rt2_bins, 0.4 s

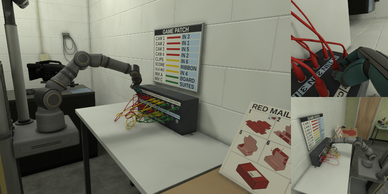R 647 85 151, 59 -15 -79, -2 98 -20, 0, tips 16 38 101, 14 58 106, 5 38 52. Base. Camera -21 -1065 459, 50 83 -24, 86 -51 1

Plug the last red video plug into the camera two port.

0 122 134 126 128 128 128 255 129 128 127 128 128 129 128 128 128 128 128 128
